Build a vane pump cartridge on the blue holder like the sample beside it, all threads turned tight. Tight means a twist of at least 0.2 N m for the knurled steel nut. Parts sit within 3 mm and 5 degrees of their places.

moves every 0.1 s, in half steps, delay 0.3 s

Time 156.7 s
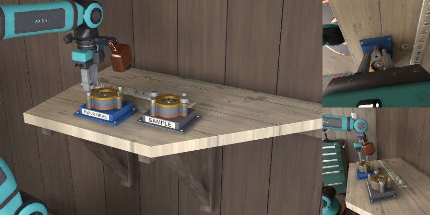C524 R440654636500600500534501594034

R499498498502362501500
R498498499502362501500
R500498500502362501500
R501500498500362500500
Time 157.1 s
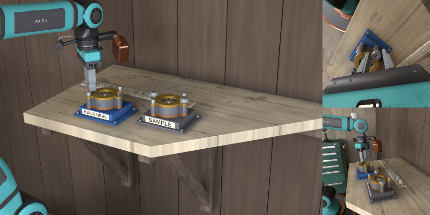C524 R440654636500600499455501589034

R501500498500362500500
R499498498500362500500
R498498499502362501500
R499498498502362501500
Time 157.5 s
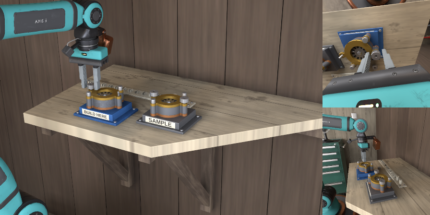C524 R440654636500600500404500529034

R501498498500362500500
R501498498500362500500
R500498500500362500500
R500500500500368500500
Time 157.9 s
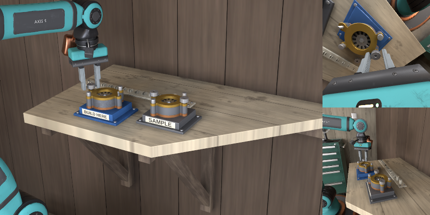C524 R440654636500600500413500451034

R501500498500406500500
R501498498498450499500
R499498498
hold
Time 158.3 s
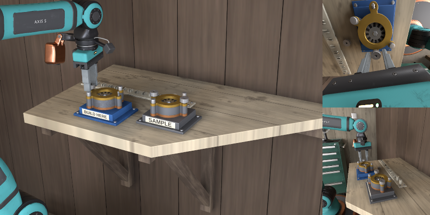C524 R440654636500600501474501404034

hold
hold
R500498500500500500479
hold
hold
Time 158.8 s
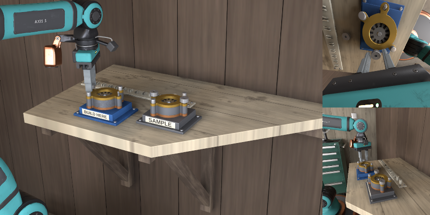C524 R440654636500600500487500401034

hold
R501498498500524500500
R501498498500568500500
R501498498500610500500
R499498498502634501500
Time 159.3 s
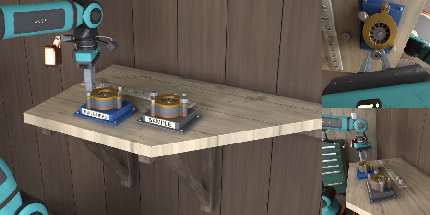C524 R440654636500600500487500401024

R499498498502642501500
R499498498500644500500
R499498496500644500500
R499498496500644500500
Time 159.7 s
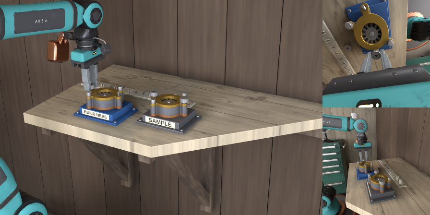C524 R440654637500600500440500420024

R499498496500644500500
R497498495500644500500
R497498495500644500500
R497498495500644500500
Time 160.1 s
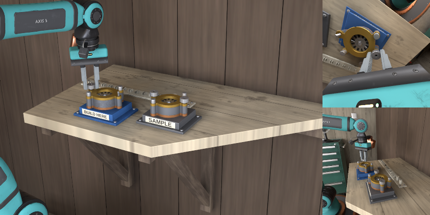C524 R440654637500600500400500490024

R497498497500642500500
R497498497500642500500
R497498497500644500500
R497498497500644500500
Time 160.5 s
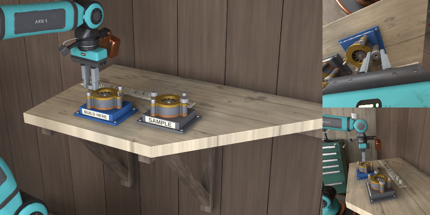C524 R440654637500600500426500567024

R497498497499644502500
R497498497499644502500
R496498499499644502500
R496498499500644500500
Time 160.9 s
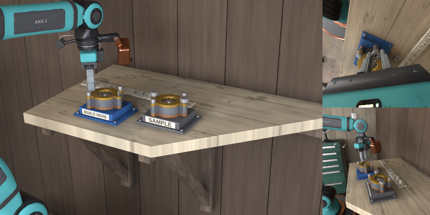C524 R440655636501600500500500600024

R496496499500642500500
R496496499500642500500
R496496499500644500500
R496496499500644500500
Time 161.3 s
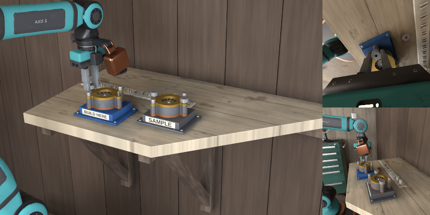C524 R440655636500600500574500567024

R498496499500618500500
R498496499502574501500
hold
hold
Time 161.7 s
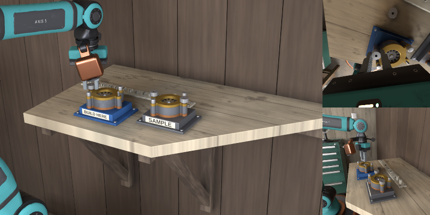C524 R440655636500600500600500490024

hold
hold
R498496499500486500510
R498496499500464500500
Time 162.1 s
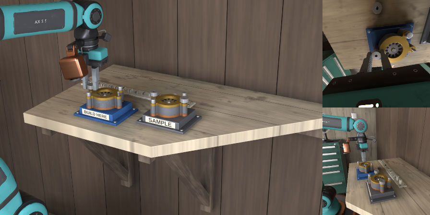C524 R440655636500600500591500459024

R498496499500428500500
R500498500500396500500
R500500500500372500500
R501500498500364500500
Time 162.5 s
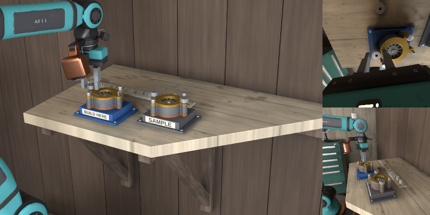C524 R440654636500600500595500470034

R499500498500362500500
R499498498500362500500
R499498498500362500500
R499498498500362500500
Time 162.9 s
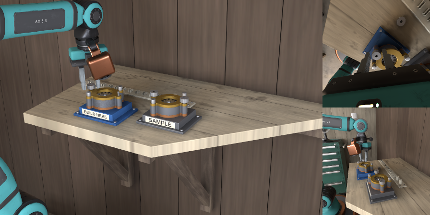C524 R440654636500600500591500541034

R499498498500362500500
R500498500502362501500
R500498500502362501500
R500498500502362501500
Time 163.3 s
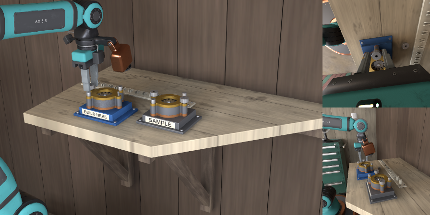C524 R440654636500600499534501594034

R499498498500362500500
R499498498500360500500
R499498498500360500500
R501498498502362501500
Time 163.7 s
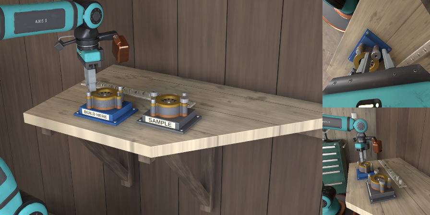C524 R440654636500600500455500589034

R501498498502362501500
R501498498502362501500
R500498500500362500500
R498498499500362500500
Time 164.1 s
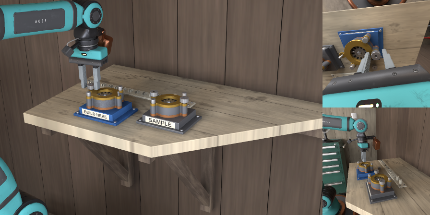C524 R440654636500600500404500529034

R498500499500362500500
R499500498500362500500
R501498498500362500500
R501498498500370500500
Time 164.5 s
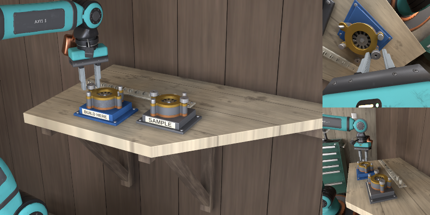C524 R440654636500600500413500450034

R501498498498406499500
hold
hold
hold
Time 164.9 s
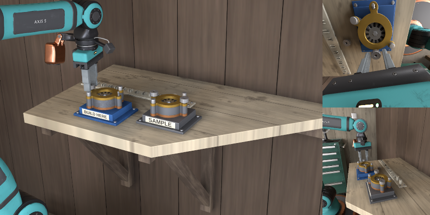C524 R440654636500600501474501404034

hold
R498498499500500500478
hold
hold
R499498498
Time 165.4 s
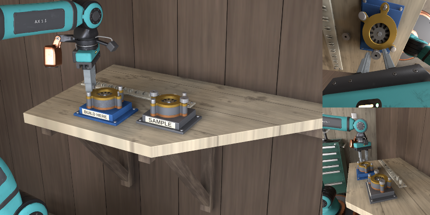C524 R440654636500600500487500401034

R499498498500508500500
R499498498500546500500
R499498498502590501500
R499498498502626501500
R499498498502640501500
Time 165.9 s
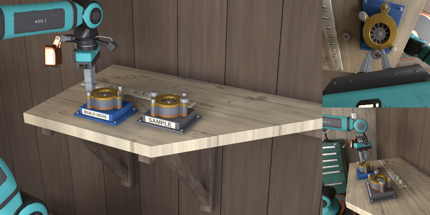C524 R440654636500600500486500401025

R499498498502644501500
R499498498502644501500
R499498498500644500500
R499498498500642500500
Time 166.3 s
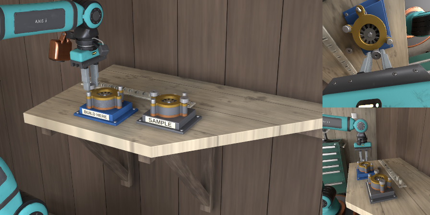C524 R440654637500600500432500426025

R499498498500642500500
R497498497500644500500
R497498497500644500500
R497498497500644500500
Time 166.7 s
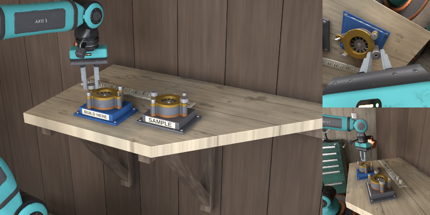C524 R440654637500600500400500501025

R497498497500644500500
R497498497500644500500
R497498497500644500500
R497498497500644500500
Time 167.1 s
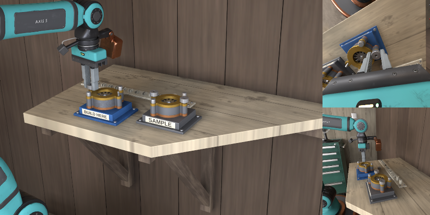C524 R440654637500600500433500574025

R497498497500644500500
R496498499500644500500
R496498499500644500500
R496498499500644500500
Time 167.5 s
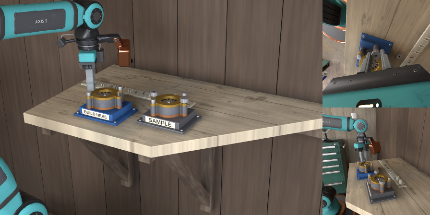C524 R440655636500600500510500600025

R496498499500644500500
R496496499500644500500
R496496499500644500500
R498496499500636500500
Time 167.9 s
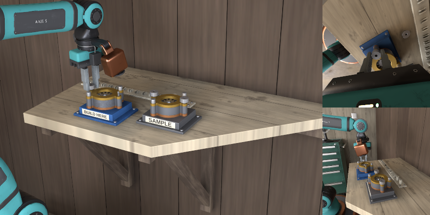C524 R440655636500600500580500559025

R498496499500598500500
hold
R498496499500518500500
hold
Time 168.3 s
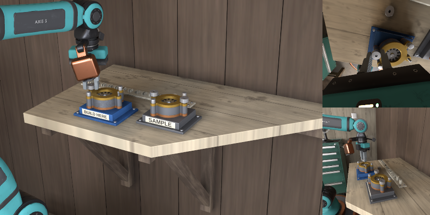C524 R440655636500600500598500481025

hold
hold
R498496499500484500510
R498496499500464500509
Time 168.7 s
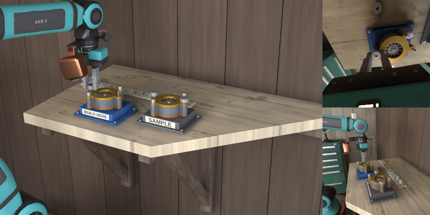C524 R440655636500600500591500459025

R498496499500428500500
R501498498500398500500
R501500498500376500500
R501500498500368500500
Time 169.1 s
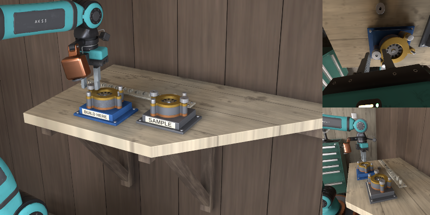C524 R440654636500600500595500470034

R498498499500366500500
R498498499500366500500
R498498499501368498500
R499498498502368499500
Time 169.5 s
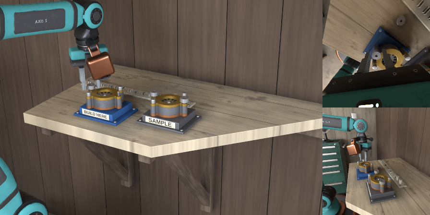C524 R440654636500600500592500539034

R499498498502366501500
R501498498500366500500
R501498498500366500500
R501498498500366500500
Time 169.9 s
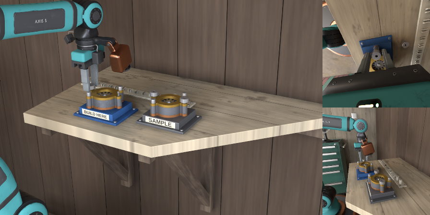C524 R440654636500600500538500592034

R499498498502366501500
R499498498502366501500
R498498499502366501500
R500498500500366500500
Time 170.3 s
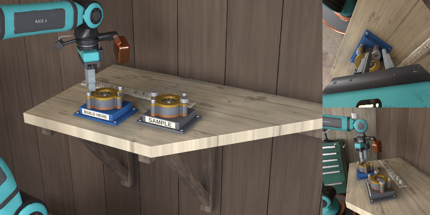C524 R440654636500600500462500592034

R500500500500366500500
R501500498500366500500
R499498498500368500500
R499498498500368500500
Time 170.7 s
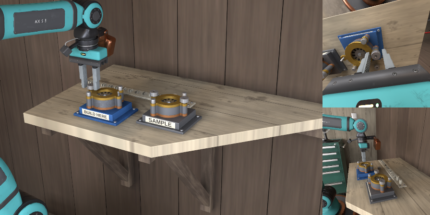C524 R440654636500600500408500538034

R501498498500366500500
R501498498500366500500
R501498498499366502500
R498498499499366502500
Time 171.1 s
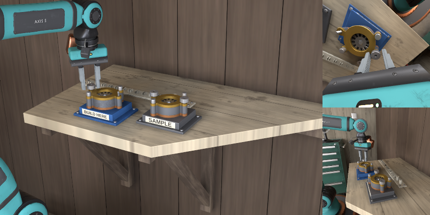C524 R440654636500600500407500462034

R500498500499366502500
R500498500500366500500
R501498498500366500500
R499498498500374500500
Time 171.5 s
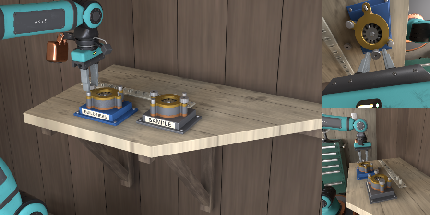C524 R440654636500600500461500408034

R499500498500410500500
hold
hold
hold
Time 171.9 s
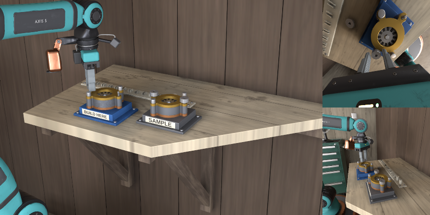C524 R440654636500600500536500407034

R501498498500500500500
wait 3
R498498499500500500479
hold
hold
